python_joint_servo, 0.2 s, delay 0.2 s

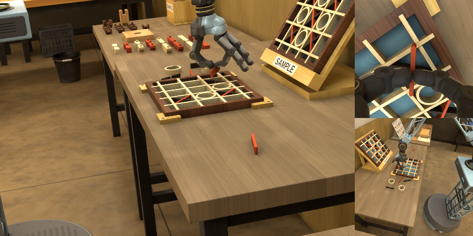R joints 23 49 14 105 -25 24 49, 726 -135 67, 10 -1 -99, 77 -64 9, 0, tips 0 -14 158, 30 108 169, 0 9 160, -30 108 169. Torso joints 624. Camera 142 -1736 508, 25 91 -34, 95 -30 -9
arm.servo_j([0.394, 0.847, 0.248, 1.825, -0.436, 0.415, 0.848])
arm.gripper.move(0.000)
arm.move_thumb(0.000, -0.014, 0.158)
arm.move_index(0.030, 0.108, 0.169)
arm.move_middle(0.000, 0.009, 0.160)
arm.move_ring(-0.030, 0.108, 0.169)
torso.move(0.624)

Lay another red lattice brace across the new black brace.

arm.servo_j([0.366, 0.855, 0.188, 1.837, -0.382, 0.378, 0.961])
arm.gripper.move(0.001)
arm.move_thumb(0.000, -0.012, 0.157)
arm.move_index(0.030, 0.109, 0.169)
arm.move_middle(0.000, 0.006, 0.158)
arm.move_ring(-0.030, 0.109, 0.169)
